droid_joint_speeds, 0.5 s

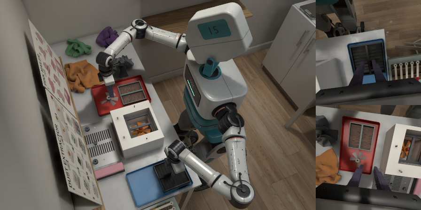R joints 97 36 -89 83 -85 96 -138, 526 -199 174, 0 0 -100, -9 100 0, 41. L joints 105 76 -109 136 -91 84 -114, 311 288 90, 0 -1 -100, -12 99 -1, 30. Torso joints 338. Base. Camera 541 709 1386, -17 -52 -84, -96 26 3

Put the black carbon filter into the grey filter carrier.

[0.00, 0.00, 0.00, 0.00, 0.00, 0.00, 0.00, 0.68, -0.08, 0.00, -0.04, -0.01, -0.09, -0.07, 0.00, 0.77, 0.000, 0.000, 0.000, 0.000]
